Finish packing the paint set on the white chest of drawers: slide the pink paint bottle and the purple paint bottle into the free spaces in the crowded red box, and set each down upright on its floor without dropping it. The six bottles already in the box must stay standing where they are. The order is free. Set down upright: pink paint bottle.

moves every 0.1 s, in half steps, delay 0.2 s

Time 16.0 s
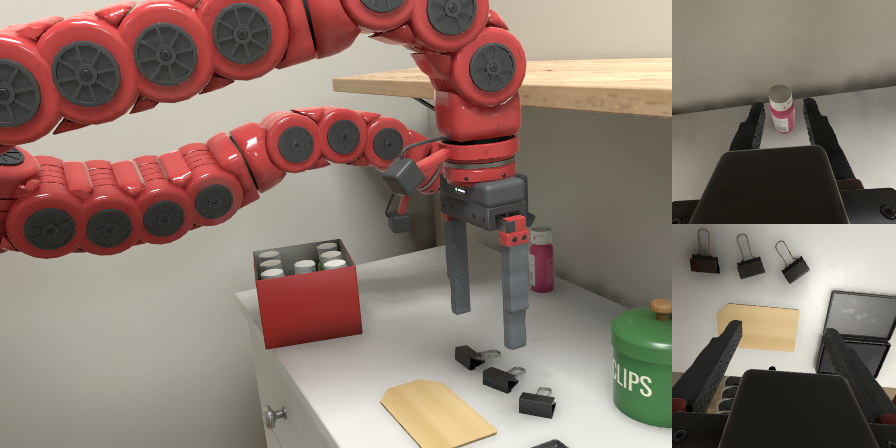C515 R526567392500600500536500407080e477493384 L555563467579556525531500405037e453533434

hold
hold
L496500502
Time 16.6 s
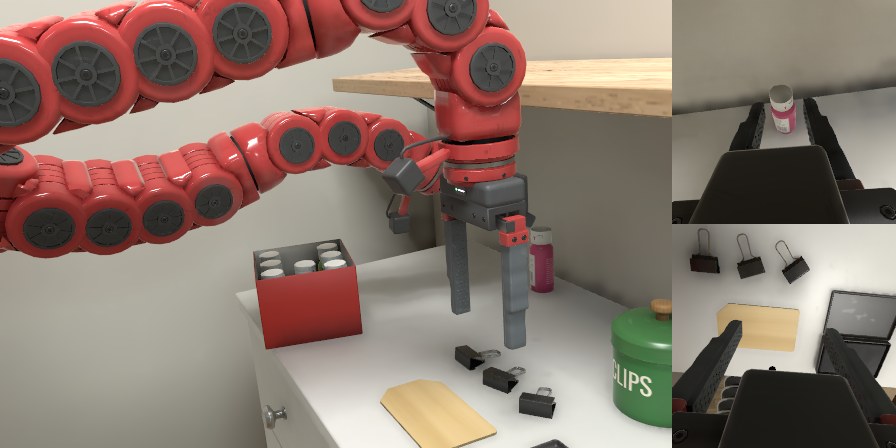C515 R526567392500600500536500407080e477492384 L554563467579556526531500405037e453533434

hold
hold
L501502503500498500511
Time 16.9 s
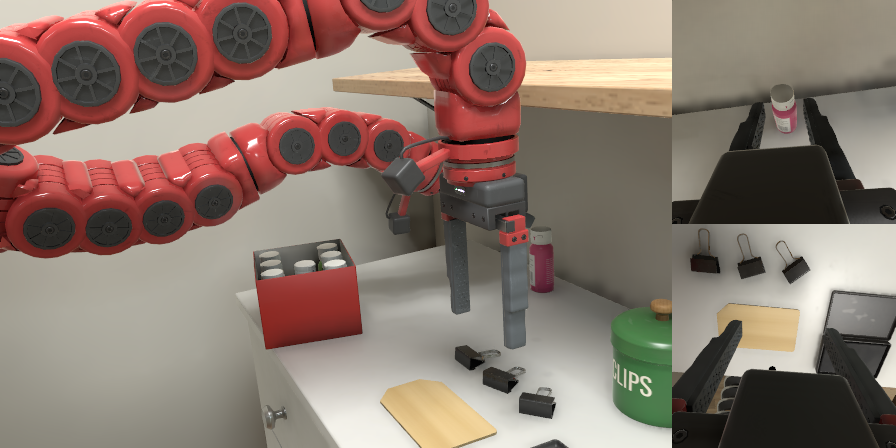C515 R526567392500600500536500407080e477492384 L554564467579556526531500405037e453533434

L509508505
L522518510
L531526513
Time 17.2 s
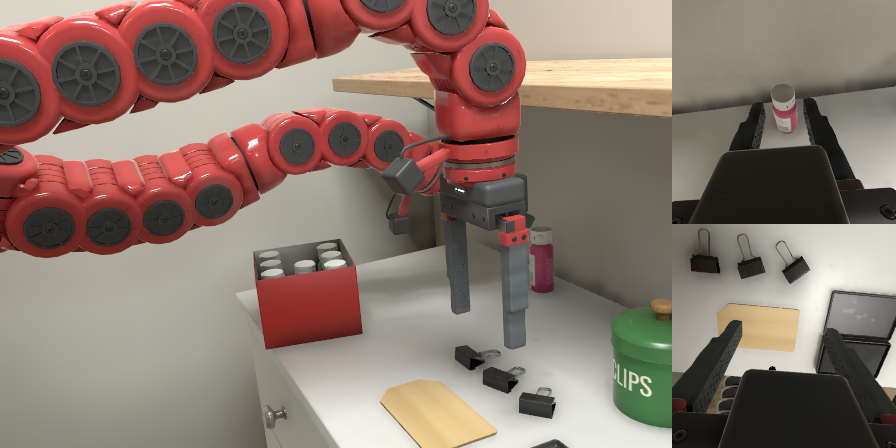C515 R525567392500600500536500407080e477492384 L555564468579556526532500405037e454532434

L539526513
L536526509
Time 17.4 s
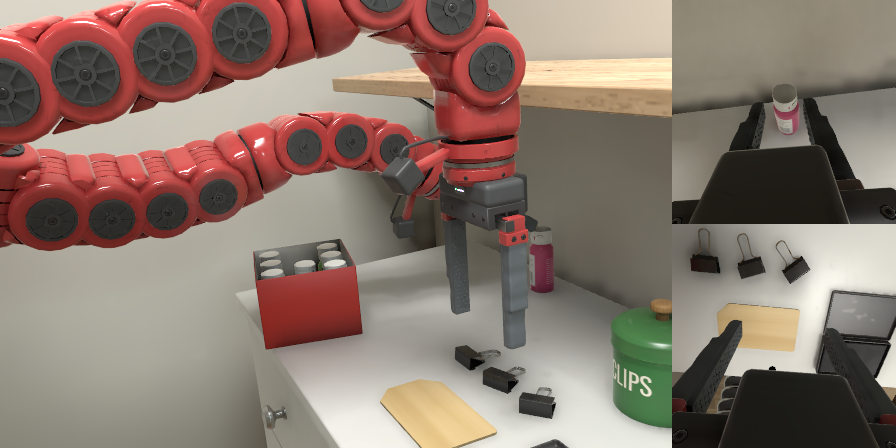C515 R525567392500600500536500407080e477493384 L557567469578556526532500405040e456530433

L529520505
L518510501e539434513
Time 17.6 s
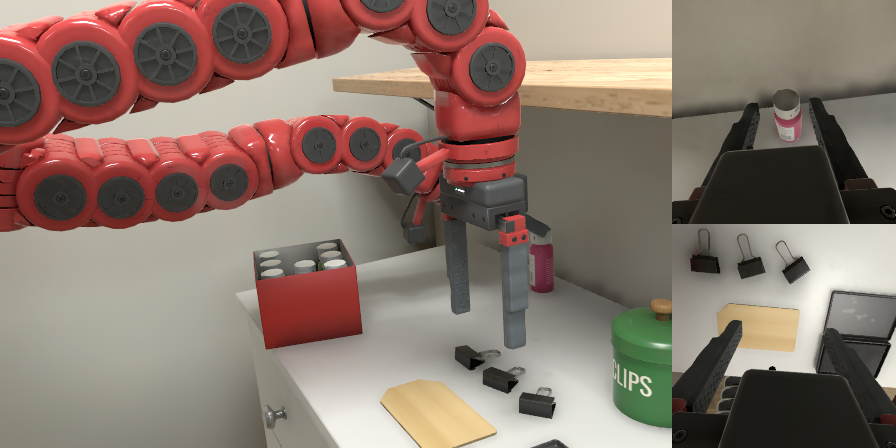C515 R526567392500600500536500407080e477493384 L561569470579556526532500405048e460527433

L509498501e524448514
Le515466511
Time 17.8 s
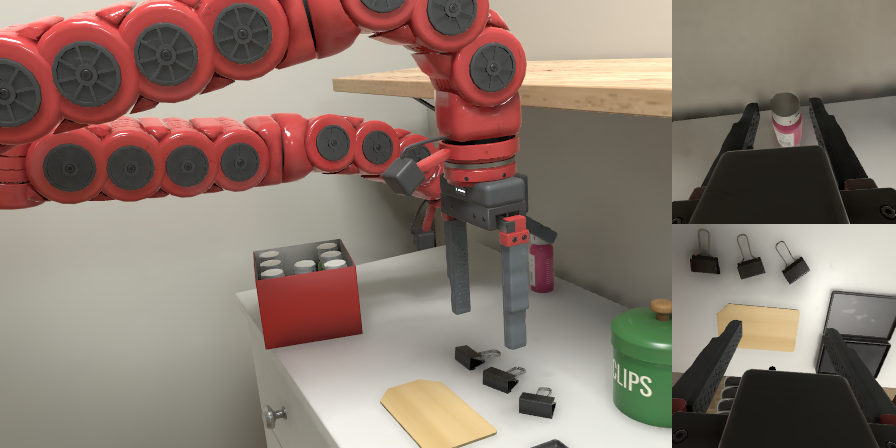C515 R526567392500600500536500407080e477493384 L563571471578556526532500405048e463522434

hold
L495494497
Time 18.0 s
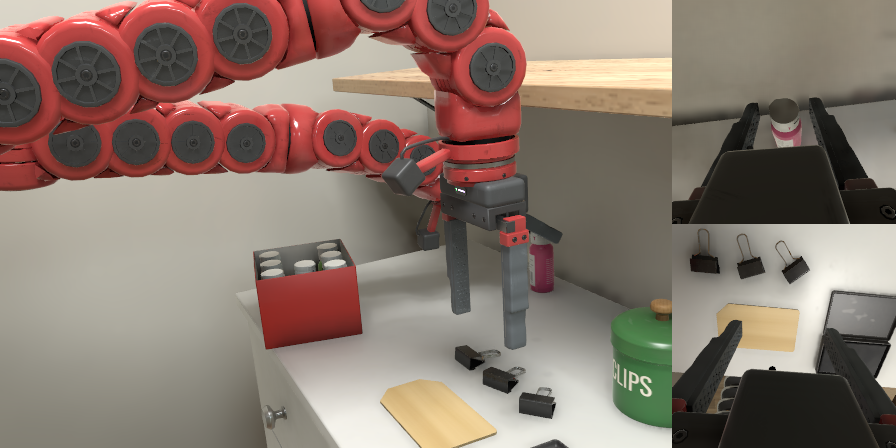C515 R526567392500600500536500407080e477492384 L564571471579556526532500405048e465519434

hold
L494496499
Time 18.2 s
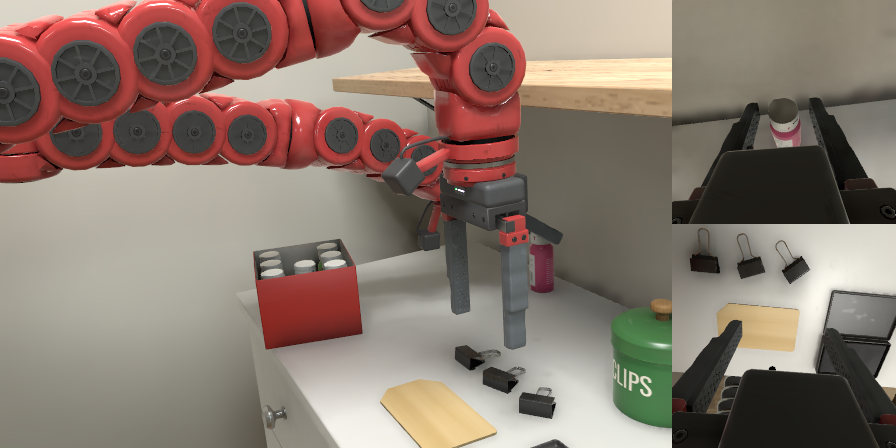C515 R526567392500600500536500407080e477492384 L564571471579556526532500405048e465518434

hold
hold
hold
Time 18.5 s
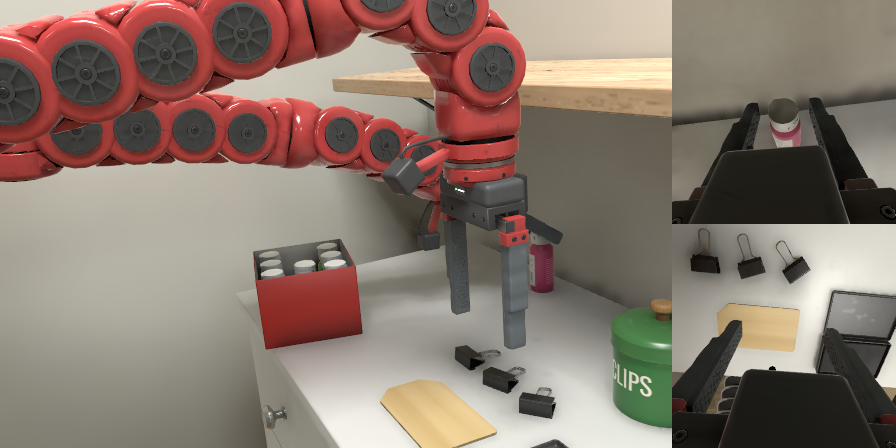C515 R526567392500600500536500407080e477492384 L564571471579556526532500405048e465518435

L492496498500502500474
hold
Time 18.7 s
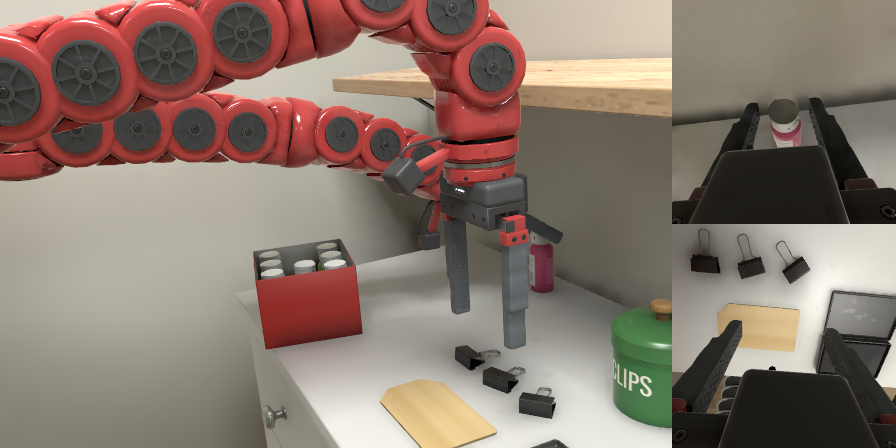C515 R526567392500600500536500407080e477492384 L564571471578556526532500405048e465518435

hold
L494494499501500498500
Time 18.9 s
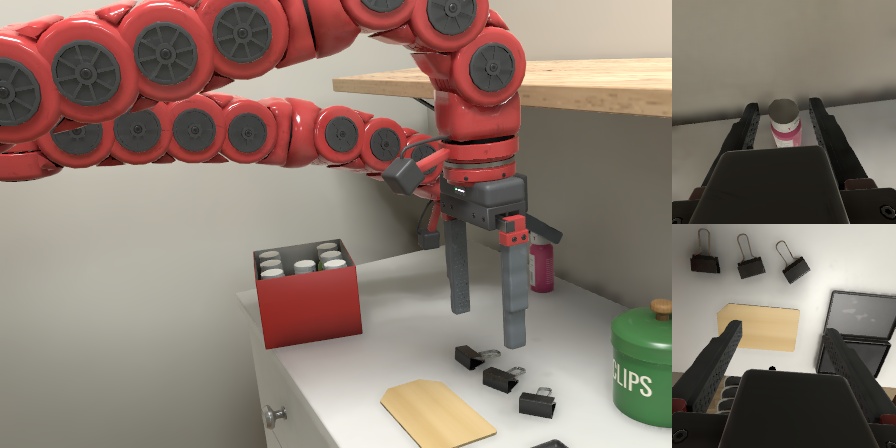C515 R526567392500600500536500407080e477492384 L564571471578556526531500405042e465518435

L495496497
hold
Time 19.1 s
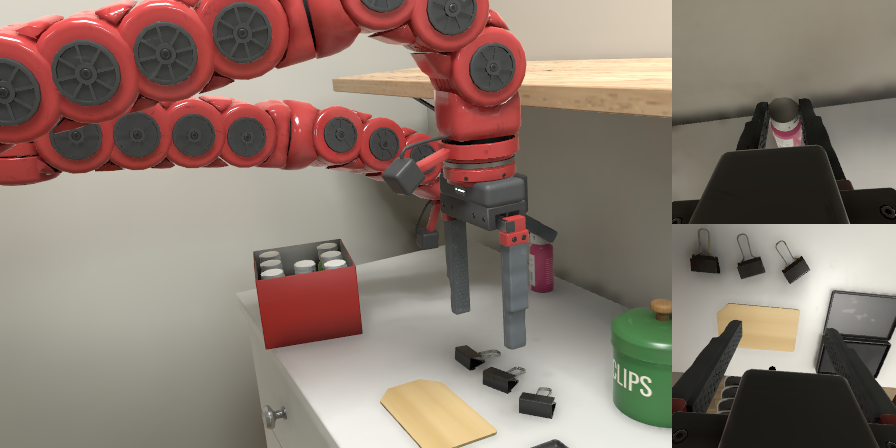C515 R526567392500600500536500407080e477492384 L564571471579556526531500405028e465519435

L491490495e502490497
L481478494500502500490e494490487
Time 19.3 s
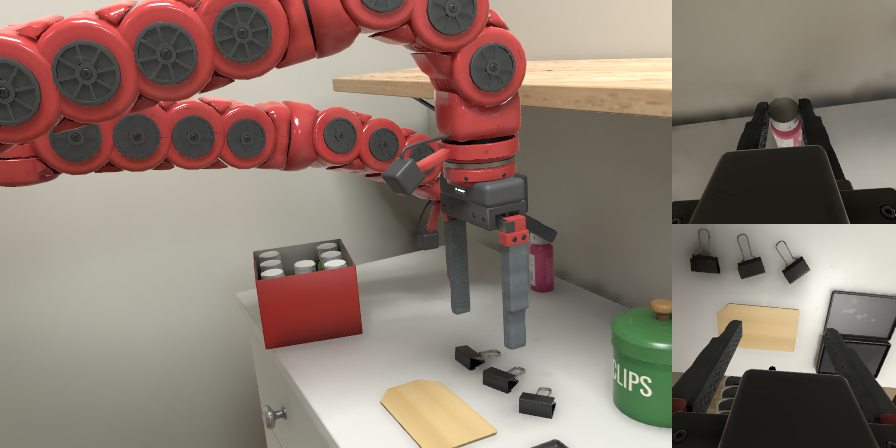C515 R526567392500600500536500407080e477492384 L564571471579556526531500405028e465519434

L464466491e474508473
L444458489500504500500e449534476
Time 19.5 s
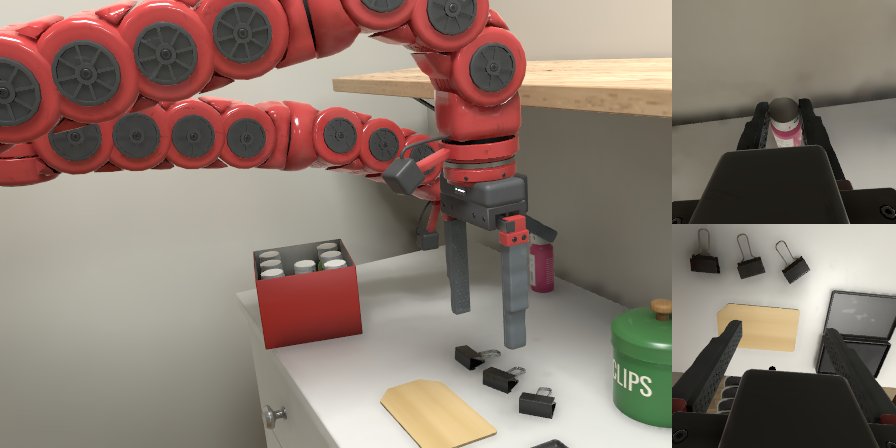C515 R526567392500600500536500407080e477492383 L563570470579556526531500405028e464519433

R497496498 L429454482500508500500e430548490
L419444481501510498500
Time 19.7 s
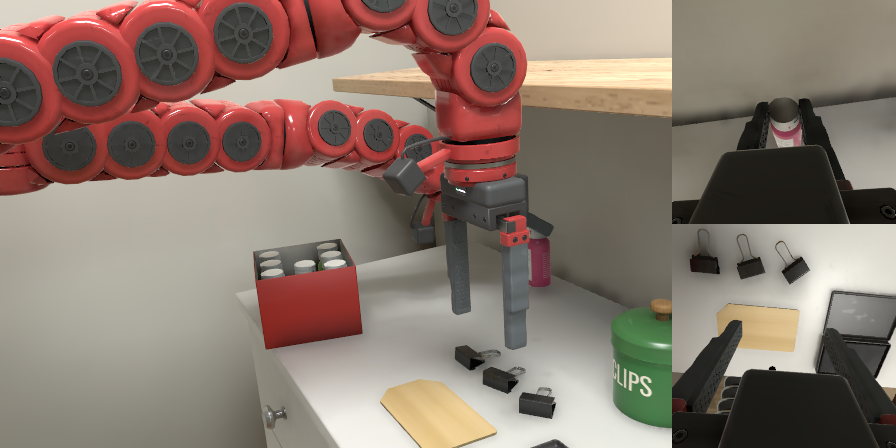C515 R526567392500600500536500407080e477492383 L560568470579556525530500405028e461521431

L409438478501514498500
R497498501 L407436477501516498500e395532566
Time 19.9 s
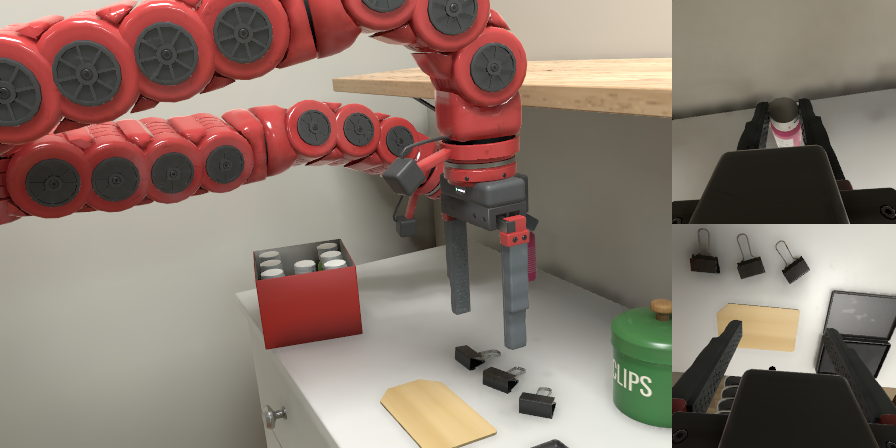C515 R526567392500600500536500407080e477492384 L554563469580556523528500404028e454525431

L413440475500518500500e403522589
L419450477499516502500e416514595
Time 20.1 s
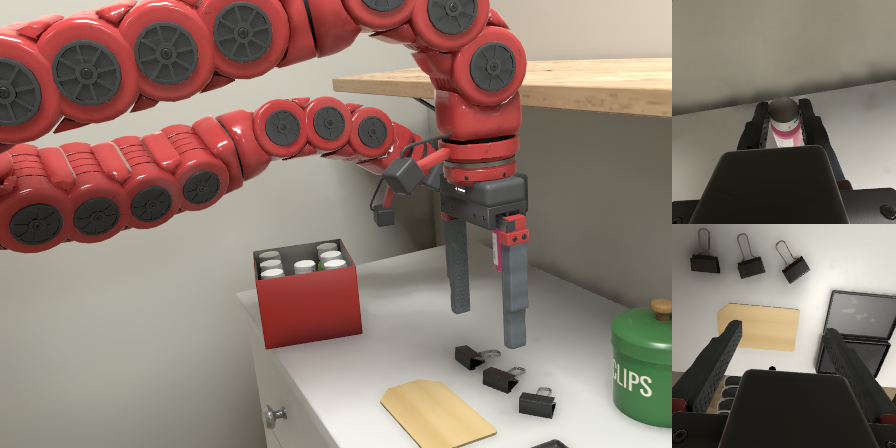C515 R526567392500600500536500407080e477492384 L547558468581555522526500403028e445528435

L420456482498516503500e425508595
L411454490496518502500e422502600
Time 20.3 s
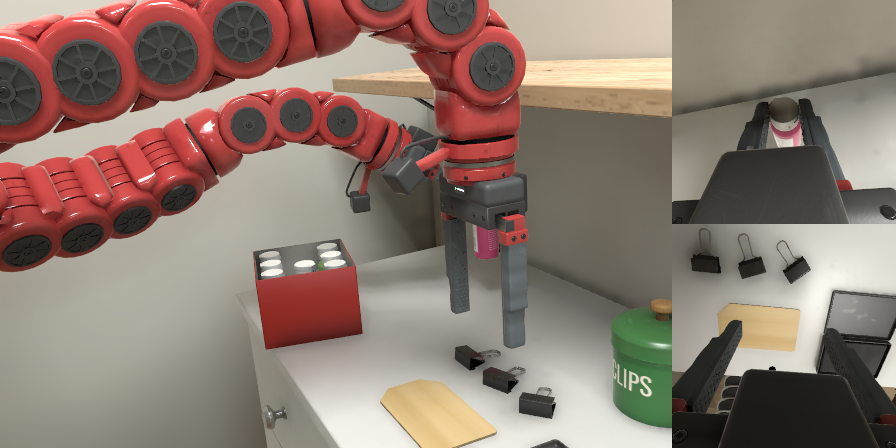C515 R525567392500600500536500407080e477492384 L540553466582555519522501402028e437529442

L395446498496518502500e417498604
L378450504497518501500
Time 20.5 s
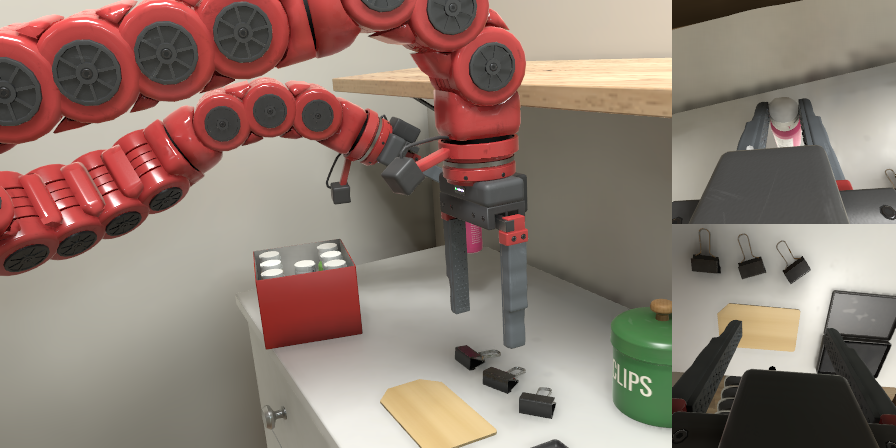C515 R526567392500600500536500407080e477492384 L534550464582555515518501402028e431529449

L366458508497518501500
R497496498 L360470512497518501500
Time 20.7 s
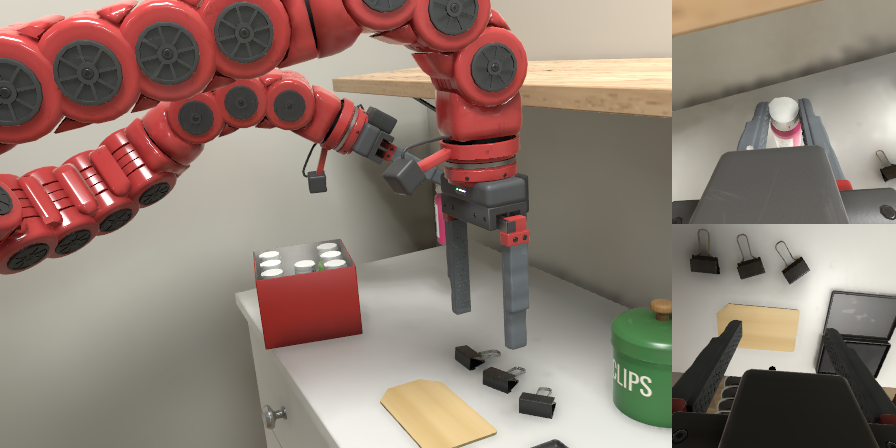C515 R526567392500600500536500407080e477492383 L525545464582555512513501401028e424529458

L355482511497516501500
Re504500500 L356490510497514501500e386526562
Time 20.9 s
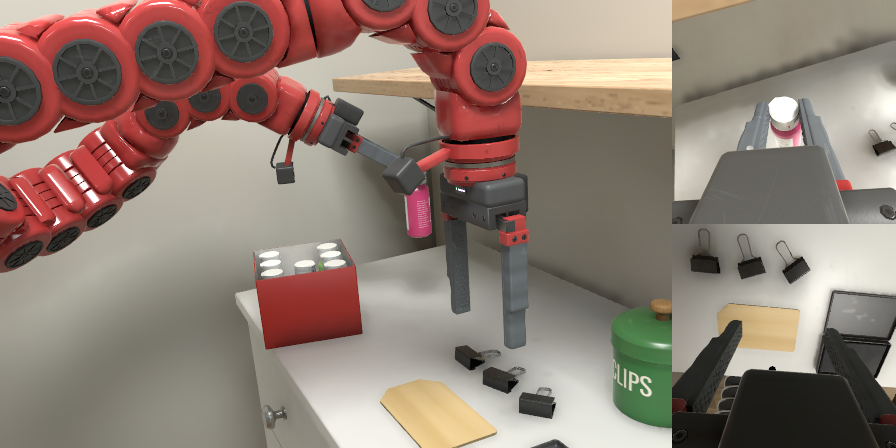C515 R525567392500600500536500407080e477492384 L515543465583555508509501400028e414528465

L356494510497514501500e382526550
L366496508498512499500
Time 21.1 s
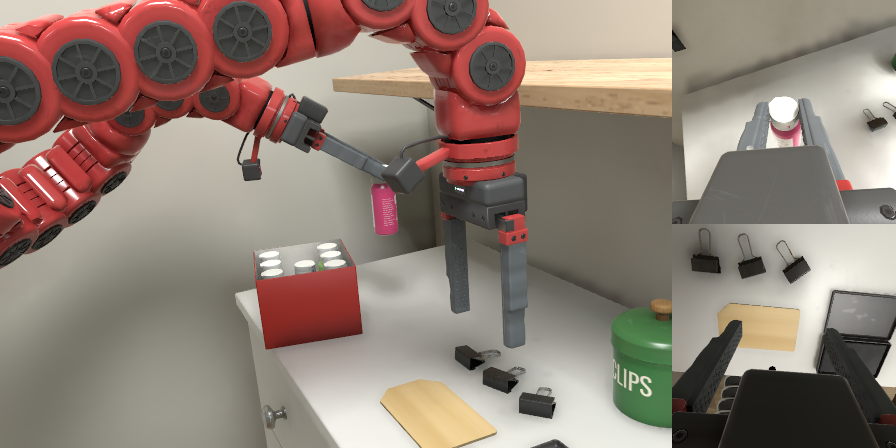C515 R525567392500600500536500407080e477492384 L503542466583556505506501400028e403528470

L377500510500510500500
L403502504498508499500
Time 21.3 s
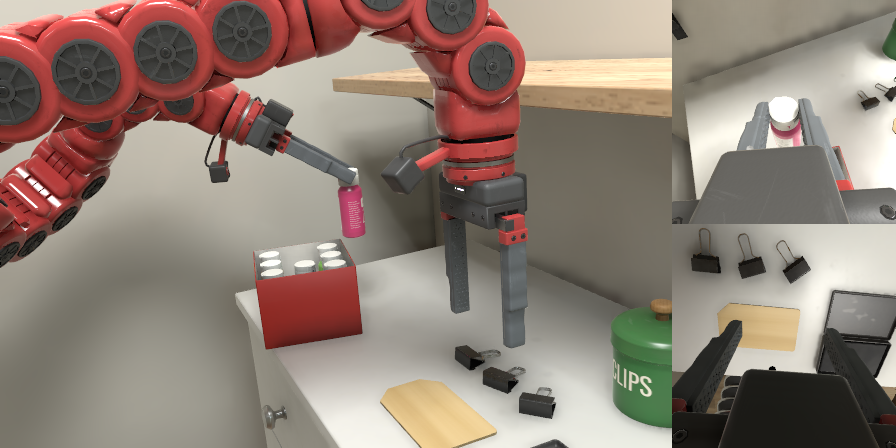C515 R525567392500600500536500407080e477492383 L492542466583556502502501400028e394530474

L428502505497506501500
L458500501
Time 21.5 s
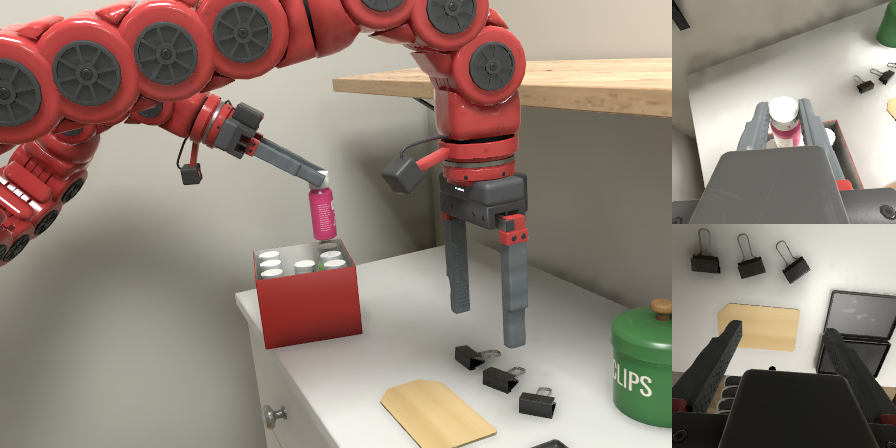C515 R525567392500600500536500407080e477492383 L483542467583556501500501400028e386531475

hold
L492496502
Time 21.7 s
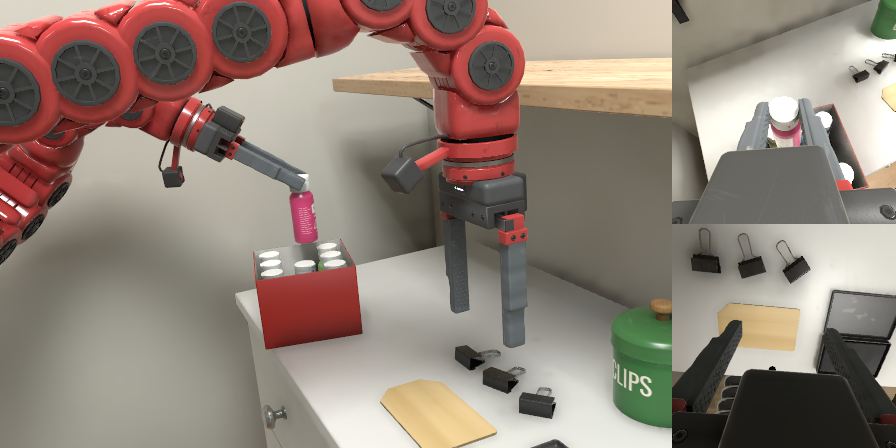C515 R525567392500600500536500407080e477492383 L479543467583556499498500400028e382532476

L497496501500500500500
hold
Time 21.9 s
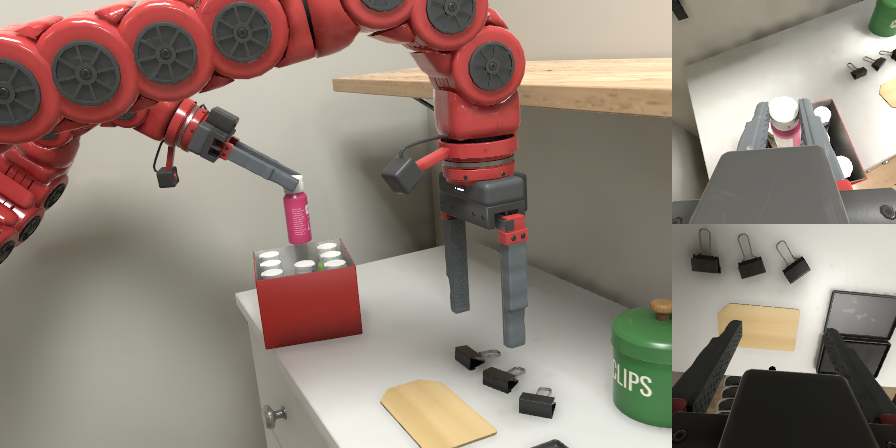C515 R526567392500600500536500407080e477492383 L478543467583556498498500400028e381532476

R497498498
L497502498
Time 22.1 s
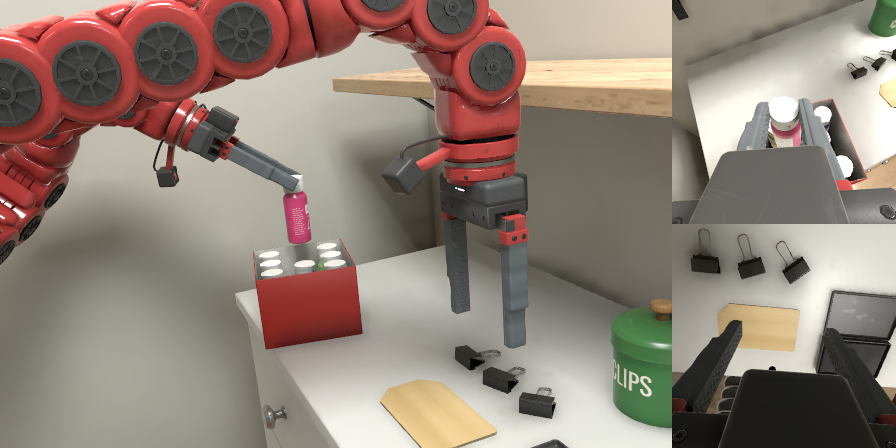C515 R526567392500600500536500407080e477492383 L478543468583556498498500400028e381532476

L497512498
L497530498501498503500
L498552499501494503500
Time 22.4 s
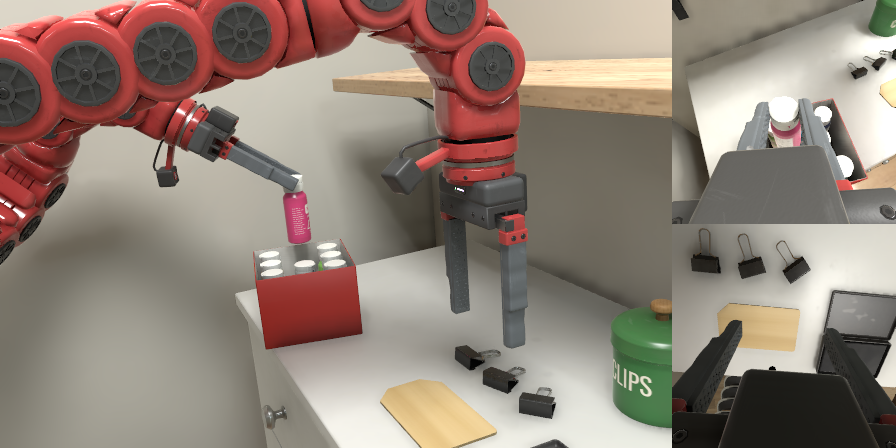C515 R525567392500600500536500407080e477493384 L478543468583556498498500400028e381533476

L498570499501490503500
L499582497501486503500
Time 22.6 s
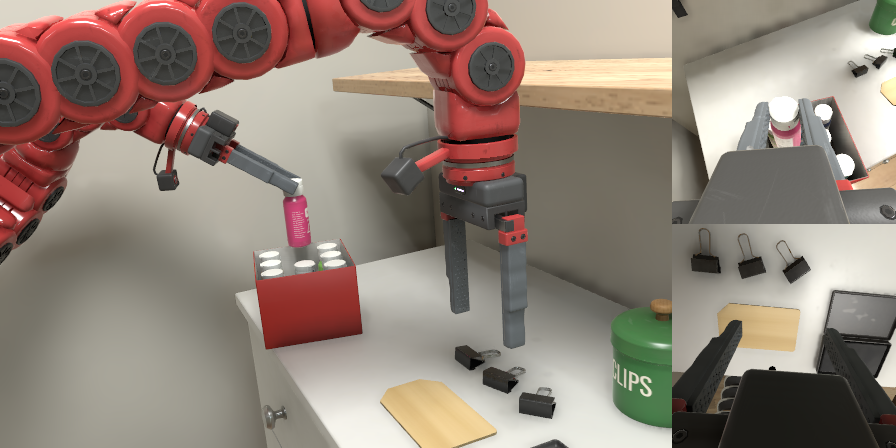C515 R525567392500600500536500407080e477493384 L478546468582557499499500400028e380535475

L498588496501484503500e488558456
L497586498502482501500
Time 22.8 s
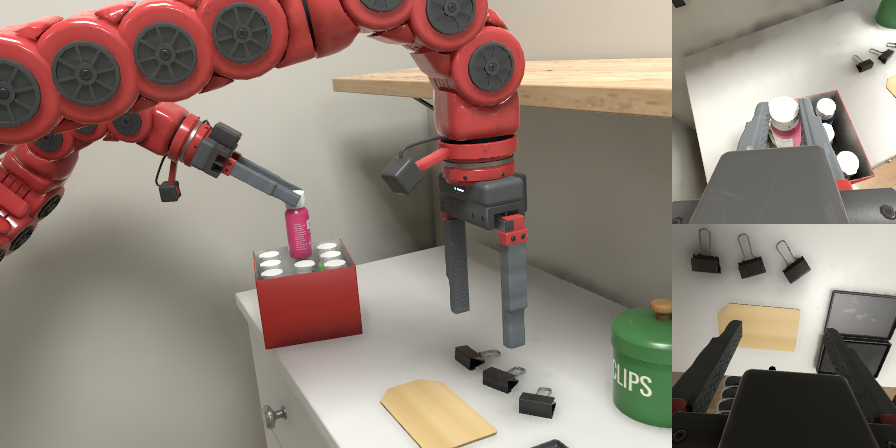C515 R525567392500600500536500407080e477493384 L478552468582557501502500400028e379538472

L498576496500484500500
L497558498500488500500
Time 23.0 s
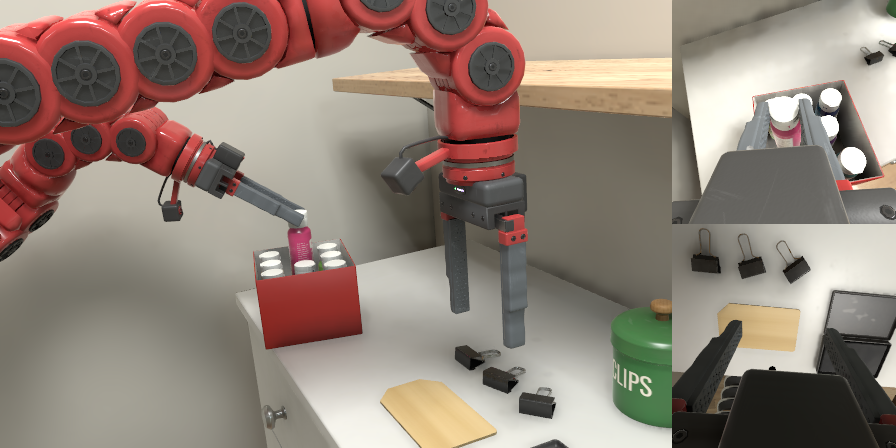C515 R525567392500600500536500407080e477493384 L478559468582558505506500400028e378543469

L498540496500492500500
L498524499e501520487
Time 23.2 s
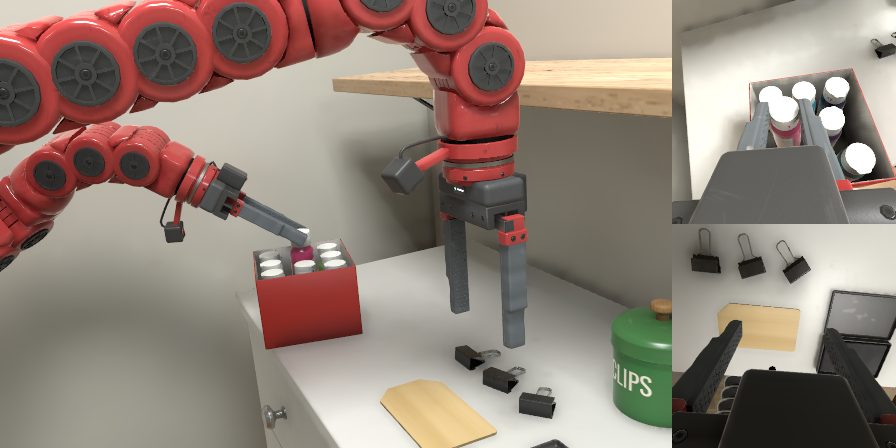C515 R525567392500600500536500407080e477492384 L478566468581558509511500401028e377546466

L498516499e504518489
L497508498
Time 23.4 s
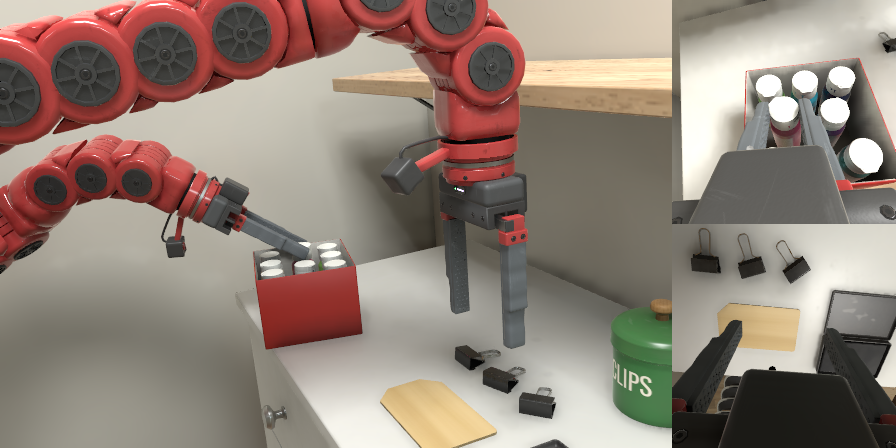C515 R525567392500600500536500407080e477492384 L478569468581557510513500401028e376547465

hold
hold
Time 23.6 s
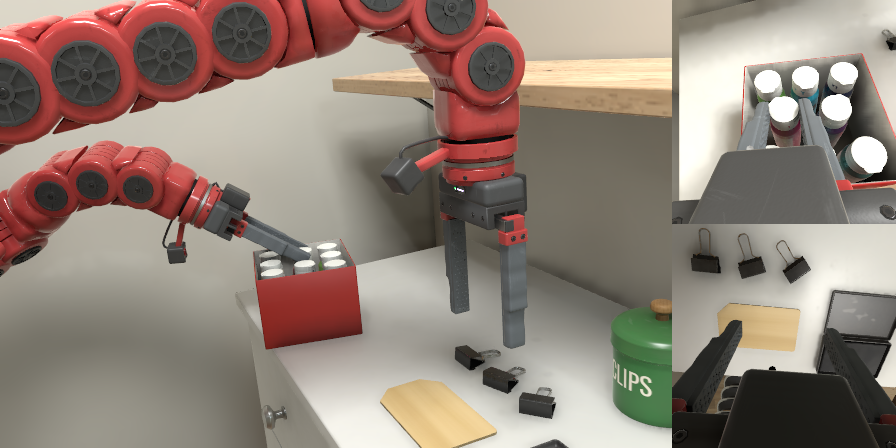C515 R525567392500600500536500407080e477492384 L478570468581557511513500401028e376549464

hold
hold
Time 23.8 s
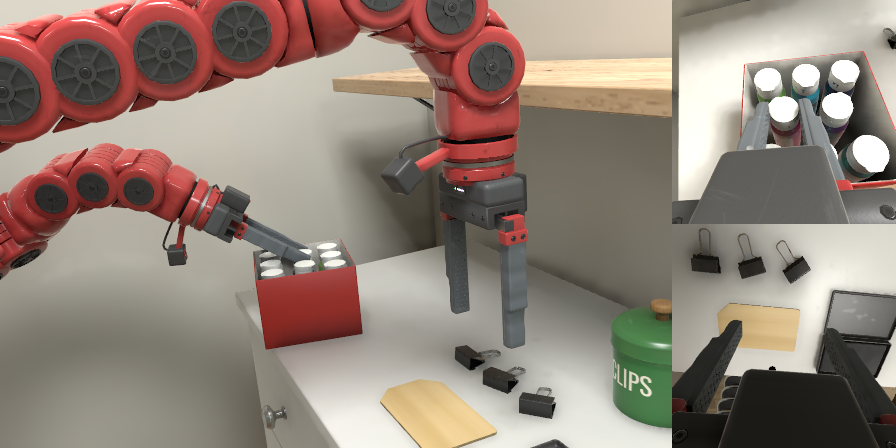C515 R525567392500600500536500407080e477492384 L478570468581557511513500401028e376549463

L498500499499500502510
hold
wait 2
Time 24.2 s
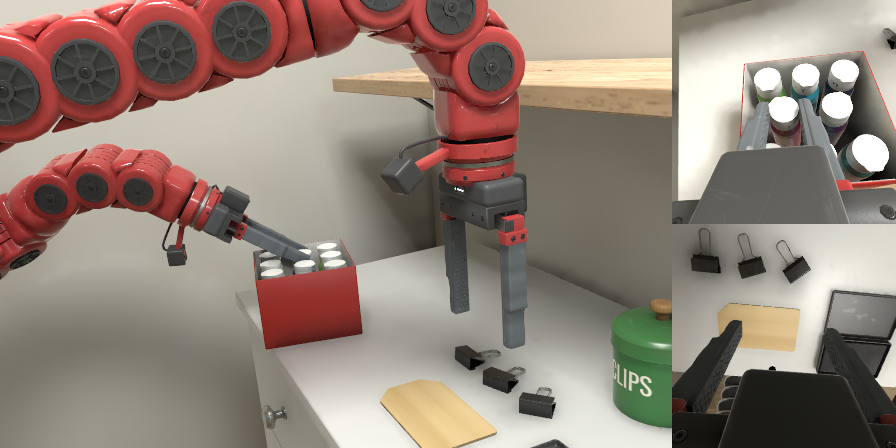C515 R525567392500600500536500407080e477492384 L478570468581557511513500401028e376549464

L499490497
L499476497500502500500
